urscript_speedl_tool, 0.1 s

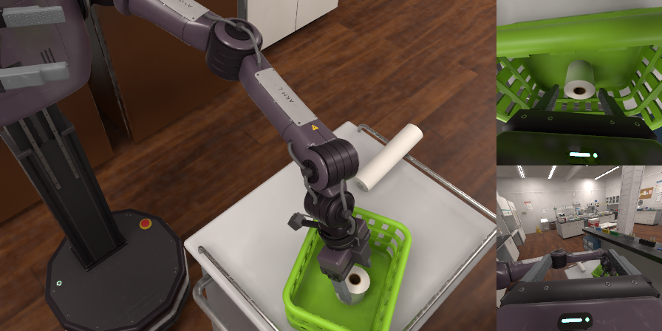R -247 359 486, 96 7 28, 28 1 -96, 110. L 209 834 375, 35 91 -24, 57 0 82, 77. Camera 1818, 0 79 62, 100 0 0

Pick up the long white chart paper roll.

speedl(in_tool([0.000, 0.000, 0.000, 0.00, 0.00, 0.00]), a=5) # right
rq_move(0) # right
speedl(in_tool([-0.082, 0.007, -0.188, -0.01, 0.04, -0.04]), a=5) # left
rq_move(77) # left
